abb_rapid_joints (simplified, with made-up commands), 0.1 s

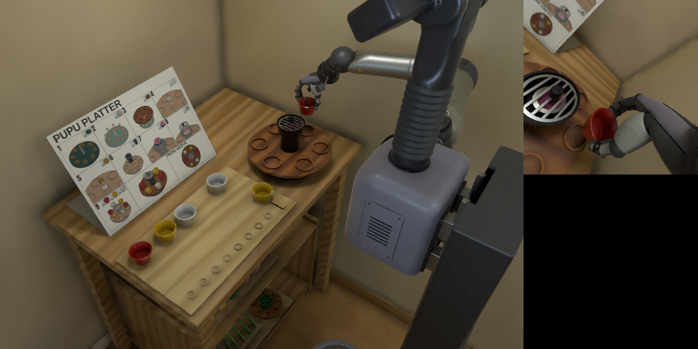R joints 73 89 100 100 72 49 -152, 491 -414 163, 0 1 -100, 99 -16 0, 48, tips 13 9 105, 20 70 106, 5 69 105, -9 36 47. Torso joints 810. Base. Camera -109 624 975, 44 -59 -68, -80 -60 0
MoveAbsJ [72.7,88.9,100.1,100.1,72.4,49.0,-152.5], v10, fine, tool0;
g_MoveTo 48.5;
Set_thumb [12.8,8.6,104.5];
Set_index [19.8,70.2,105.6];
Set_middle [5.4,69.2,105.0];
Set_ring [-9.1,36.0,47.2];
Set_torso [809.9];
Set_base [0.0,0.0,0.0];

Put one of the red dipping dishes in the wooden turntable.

MoveAbsJ [68.5,86.6,94.4,96.5,67.8,39.5,-148.8], v300, fine, tool0;
g_MoveTo 34.0;
Set_thumb [13.4,19.8,104.3];
Set_index [19.1,63.5,105.3];
Set_middle [5.4,63.5,104.1];
